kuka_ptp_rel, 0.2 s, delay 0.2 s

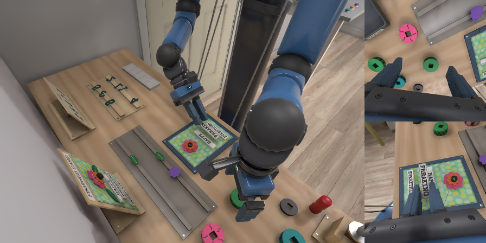R joints -31 -14 106 40 -65 119, 325 83 61, 8 73 -68, 99 -11 0, 20. L joints 13 11 103 0 -113 123, 481 310 119, 1 0 -100, -69 -73 0, 94. Torso joints 715. Camera 709 342 556, -50 -44 -74, -68 73 3

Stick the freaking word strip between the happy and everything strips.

R: PTP_REL {A1 0.06, A2 -0.22, A3 -0.55, A4 0.29, A5 0.59, A6 -0.65}
R: GRIP(16.0)
L: PTP_REL {A1 -0.04, A2 -0.12, A3 0.26, A4 -0.02, A5 -0.09, A6 0.03}
